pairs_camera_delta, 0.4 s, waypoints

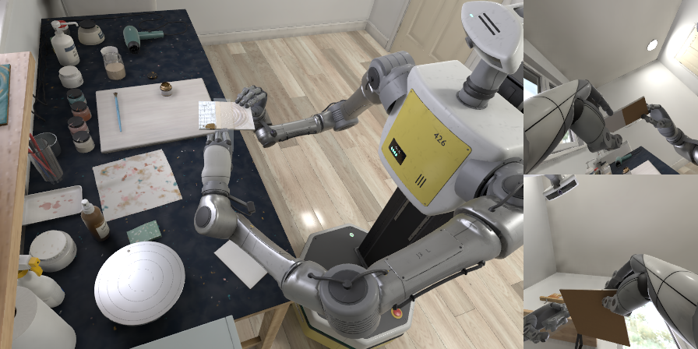R -50 -206 1031, -46 34 -82, 37 -77 -52, 0, tips 17 40 134, 25 57 135, 7 54 135, -11 51 131. L -100 -88 920, -6 -48 87, -4 88 48, 27, tips 13 -18 134, 16 -75 135, 7 -47 80, -11 -43 72. Camera 927, 9 -64 -76

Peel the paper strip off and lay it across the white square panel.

R: position x=-1 y=+0 z=+1 rotation rx=-0.1 ry=+0.3 rz=+0.3 thumb thumb_x=-7 thumb_y=+20 thumb_z=-8 index index_x=-3 index_y=-14 index_z=-6 middle middle_x=-1 middle_y=-6 middle_z=-3 ring ring_x=+0 ring_y=-5 ring_z=-2 | L: position x=+1 y=-5 z=-6 rotation rx=+0.0 ry=+0.0 rz=+0.0 grip=-10 thumb thumb_x=+1 thumb_y=-7 thumb_z=+0 index index_x=+0 index_y=+8 index_z=+0 middle middle_x=+0 middle_y=+0 middle_z=-1 ring ring_x=+0 ring_y=+0 ring_z=+0
